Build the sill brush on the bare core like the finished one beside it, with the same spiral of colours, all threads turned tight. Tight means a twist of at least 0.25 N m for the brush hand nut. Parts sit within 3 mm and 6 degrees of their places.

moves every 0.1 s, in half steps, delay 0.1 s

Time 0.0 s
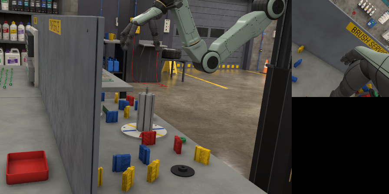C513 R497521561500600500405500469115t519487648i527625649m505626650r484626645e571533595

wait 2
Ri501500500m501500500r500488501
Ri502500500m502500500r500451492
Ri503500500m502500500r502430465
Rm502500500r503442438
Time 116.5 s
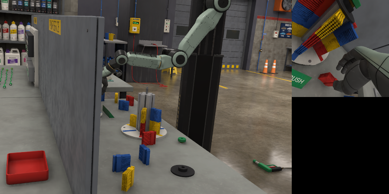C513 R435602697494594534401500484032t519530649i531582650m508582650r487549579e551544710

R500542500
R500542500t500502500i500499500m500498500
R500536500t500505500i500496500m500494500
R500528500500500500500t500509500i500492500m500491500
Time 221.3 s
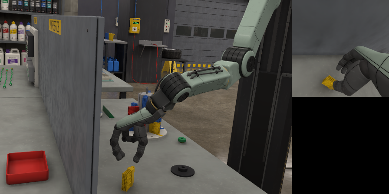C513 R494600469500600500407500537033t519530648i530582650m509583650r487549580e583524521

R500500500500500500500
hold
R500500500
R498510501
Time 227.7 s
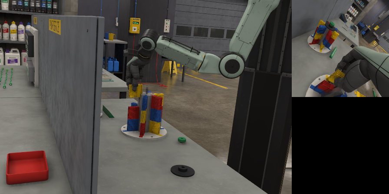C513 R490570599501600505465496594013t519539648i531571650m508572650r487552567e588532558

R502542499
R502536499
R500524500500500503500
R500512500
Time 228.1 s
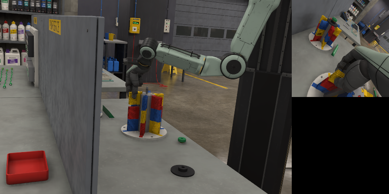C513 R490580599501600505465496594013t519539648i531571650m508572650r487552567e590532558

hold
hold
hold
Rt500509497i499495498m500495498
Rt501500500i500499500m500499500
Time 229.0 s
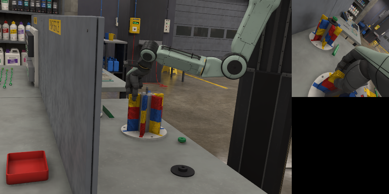C513 R490581599500600505465495594017t519536648i531572650m508573650r487552567e590532558

Rt500498500i500503500m500503500
hold
Ri500503500r500499503
Rt500501500r500498507
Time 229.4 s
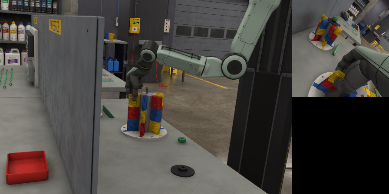C513 R490581599500600505465495594022t519535648i531575650m508576650r487552567e590532558

R500488500t501498500i500504500m500503500r500497508
R500464500t501495500i500506500m500506500r500498507
R503442510500496497500r500499505
R511430530500490497500t500497500
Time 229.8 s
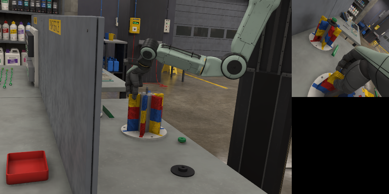C513 R490575599500600505465495594030t520532648i531581650m508581650r487548577e590532558

R520440550500480497500r500500502
R530470569499472496500
R533494579501468494500
R533508582502466496500
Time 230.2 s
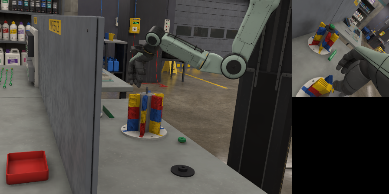C513 R495565611502600505449497586033t520530648i531583650m508582650r487548579e593533562

R531516580502466496500
R530520579505466496500
R532524577505466496500
R533528579505466496500
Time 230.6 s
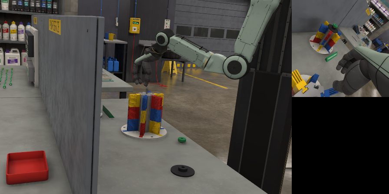C513 R502569629504600508428498570033t520530648i531583650m508582650r487548579e598533566

R532530577505466496500
R530534576505466496500
R531538573505466496500
R530542571505466496500
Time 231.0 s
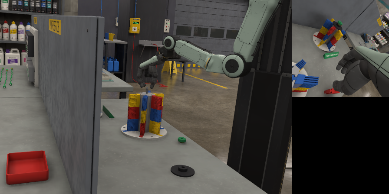C513 R509576646505599511413499549033t520530648i531583650m508582650r487548579e598532573

R529548567503464497500
R526554561504464499500
R523560554506468498500
R518568542506474498500
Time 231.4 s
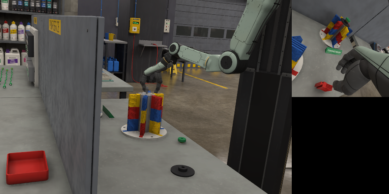C513 R515588661503599515403499523033t520530648i531583650m508582650r487548579e596530583

R511564527504482499500
R506552511
R501532502502496499500
R502512499500498500500
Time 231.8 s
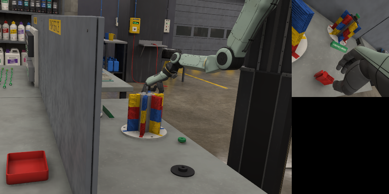C513 R517601666502599517401500512033t520530648i531583650m508582650r487548579e594528588

hold
hold
hold
R500518500
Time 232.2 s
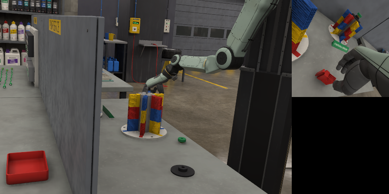C513 R517601666502599517401500512033t520530648i531583650m508582650r487548579e594528588

R500534500
R500542500
R500544500t500501500i500497499m500497499
R500538500t500505500i500493499m500494499
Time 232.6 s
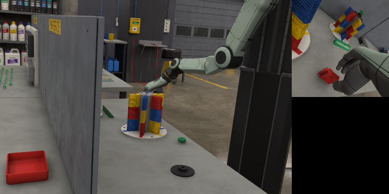C513 R517608666502599517401500512033t520530648i531583650m508582650r487548579e593527589

R500528500t500508500i500490500m500491500
R500514500t500510500i500489500m500490500
Rt500510500i500496500m500496500
Rt500499500
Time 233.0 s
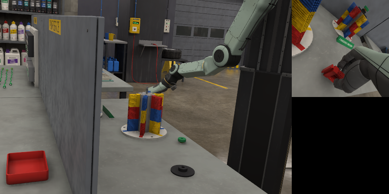C513 R517614666502599517401500512017t520537649i531573650m508573650r487548579e592526591

R502500499t501506498i499496499m500497499r500500499
Rt501512496i499492498m499492497r500500497
Rt502518494i498490497m499491496r500500496
R499494498
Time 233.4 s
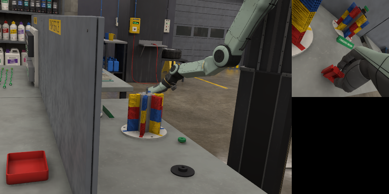C513 R517614666502599517401500512014t520538649i531572650m508572650r487548577e592526591

R493474495t502519494i498489496m500491496r500500497
R488450489500496500500r500500497
R472434471500484500500r500500497
R456428456500472500500i499490497r500501497
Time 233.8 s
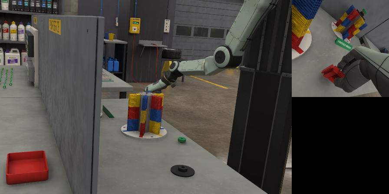C513 R515606664501598517400500509013t520539648i530571650m508572649r487548573e593527588

R448428449499466498500r500501497
R444432447499462498500
R444436447500460500500r500501497
R443436446499460498500
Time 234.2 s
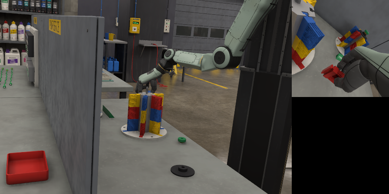C513 R504591653497598518401501483013t520539648i531571650m508572649r487549570e589526587

R443436443499460498500
R445436442497462500500r500502499
R451436439497462500500
R457434437498460501500
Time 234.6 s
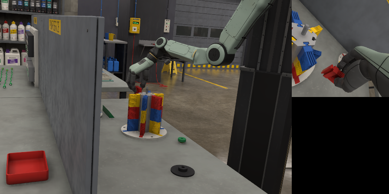C513 R493579642494598517409501458013t520539648i531571650m508572649r487551568e583524589

R469434430500460500500
R484438426499462498500
R514454425497464500500
R537472431497470500500
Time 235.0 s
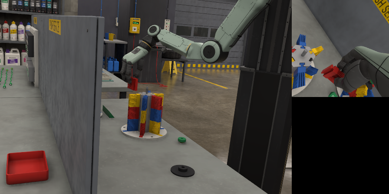C513 R486565627489598515425502434013t520539648i531571650m508572649r487552567e577522588

R537500450499482498500
R521520472499492498500
R508520488497496500500
hold
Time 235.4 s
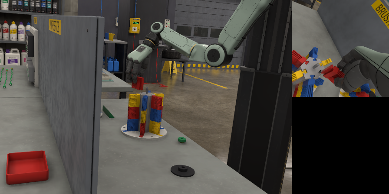C513 R493563616488598513436502424013t520539648i531571650m508572649r487552567e581525583

R500502500
hold
hold
hold
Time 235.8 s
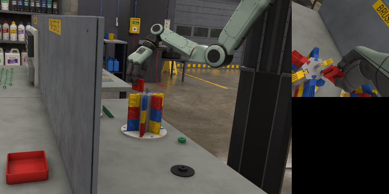C513 R493565615487599512436501423013t520539648i531571650m508572649r487552567e581525583

R500500503496498498500
R498502504493496498500
R498504504
R500506500
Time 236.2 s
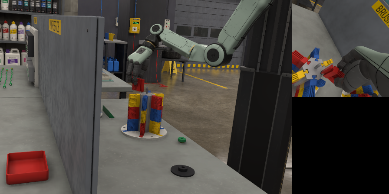C513 R493565616488599509437500422013t520539648i531571650m508572649r487552567e580524584

R502506499
R502508499
R500508500
R500510500
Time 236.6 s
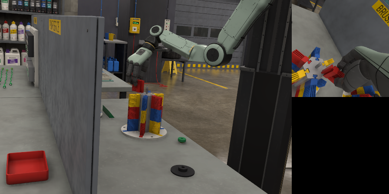C513 R493567616488599509437499422013t520539648i531571650m508572649r487552567e580524584

hold
hold
hold
hold
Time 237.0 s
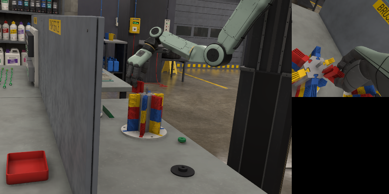C513 R493568616488599509437499422013t520539648i531571650m508572649r487552567e580525584

R500514500
R500528500
R500538500
R502542499
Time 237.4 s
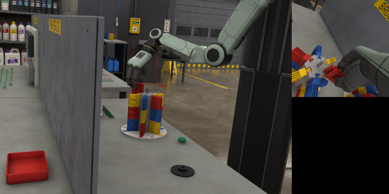C513 R493572616488599508437499422013t520539648i531571650m508572649r487552567e581525584

R502540499
R502534499
R500522500
R500512500
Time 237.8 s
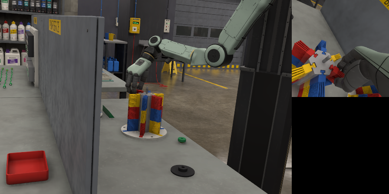C513 R493580616488599508438499422013t520539648i531571650m508572649r487552567e581525583

hold
hold
Rt502514496i498492497m499494498
Rt501505499i499497499m500498499
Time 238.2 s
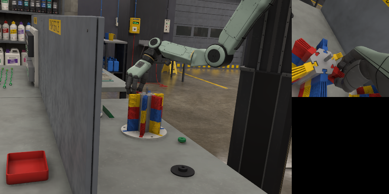C513 R493581616488599509437499422014t520539648i531571650m508572650r487552567e581525583

Rt500499500i500501500m500501500
hold
Ri500501500m500501500
Rt500499500i500501500m500501500
Rt500498500i500502500m500502500
Ri500502500
Ri500502500m500502500r500499501
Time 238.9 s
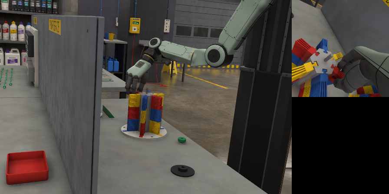C513 R493581616488599509437499422020t519535649i531574650m508575650r487552567e581525583

R500500500t500501500i500502500r500498506
R500498500t500501500i500502500m500502500r500497508
R500480500t500497500i500505500m500505500r500498508
R500460500t500495500i500506500m500506500r500499506
R500454500497500497500t500495500r500500504
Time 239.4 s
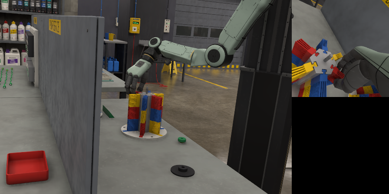C513 R493578616488599509437499422026t519534649i531579650m508579650r487549576e581525583

R500460500495500494500
R498476501r500500501
hold
hold
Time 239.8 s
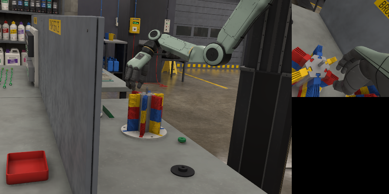C513 R493571616491599507437499422033t519530649i531582650m508582650r487549579e579524585

hold
hold
Rt500495501i499506501m499496497
Rt500483503i496520503m498480484
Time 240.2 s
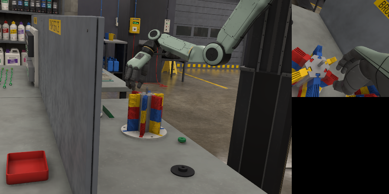C513 R493571616491599506437499422033t519530649i531582650m508582650r487549579e579524585

Rt500472502i495532501m499472463
Rt500465498i492530498m500478451
Rt500474496i493522495m501491461
Ri494511497m501498482
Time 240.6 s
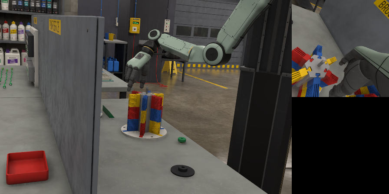C513 R493571616491599506437499422063t519502651i525614652m507553611r487549579e579524585

Rm501500493
Rm500500497
R500496497t501505501i500499500
R504476492t500509501i500496501
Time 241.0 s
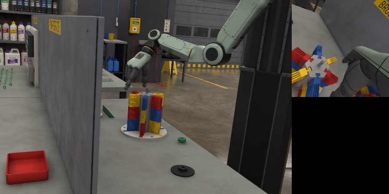C513 R493571616491599506437499422081t519488648i520624649m508552591r487549579e579524585

R508456481t500511501i500494501
R521456452t500511500i500494500
R535470423t500511500i500494499
R543492406t500511500
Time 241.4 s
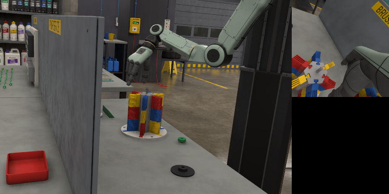C513 R496563608490599507437499422060t519502649i520611652m507552590r487549579e584528579

R543512404t500509497
R544526405t501510490i500497499
R543532406499498498500t502510484i500493500
R541536410497492497500t502507485i500490495
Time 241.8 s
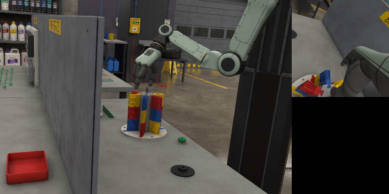C513 R504565590491599507437500422047t520514645i520608650m507552590r487549579e594532569

R541538410497486497500t501504490i500490489
R539540412497478497500t500504495i501491484
R539544412497472497500t500503498i502492486
R539544414495470497500t500503499i499500502m500500499
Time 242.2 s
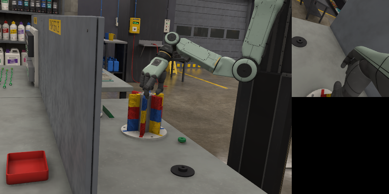C513 R514575567492600506448501415030t522523629i521592636m507552590r487549579e608536558

R539544414495472497500t500506499i499498505m500500497r500500498
R539546414497472497500t500499500i501497496m500501500r500500501
R540548413499470496500t500498503i501497497m501500500r500500501
R539546414497470497500t500503500i501494494m500500497r500500498
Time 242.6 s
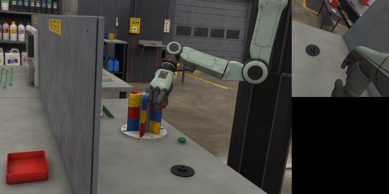C513 R522584550494600503465500406025t522527628i521589637m507552588r487549579e613536555

R537546416496470495500t500500499i500502497m500500501r500500501
R536548414496470495500t500497500i500503500m500500501r500500501
R536548414497472497500t500499500i500501499m500500502
R537550416499472496500t500499500i500499499
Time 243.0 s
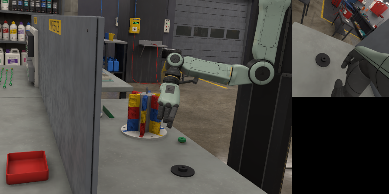C513 R531594531497600501488501401026t522526629i522589632m508552589r487548580e617536554

R537550416499472496500
R532550422497476497500
R528548433497480497500
R521542452497488500500
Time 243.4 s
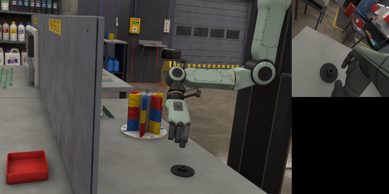C513 R540607511500600501510501401026t522525629i522588631m508552589r487549580e615536554

R510534471497496500500
R504520489
hold
R500500500
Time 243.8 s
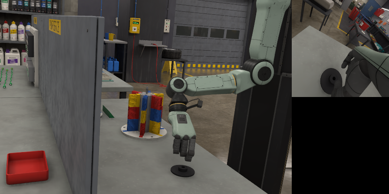C513 R542613506501600501514500401026t522525629i522588631m508552589r487549580e614536554

hold
R500502500
R497518500
R497536500
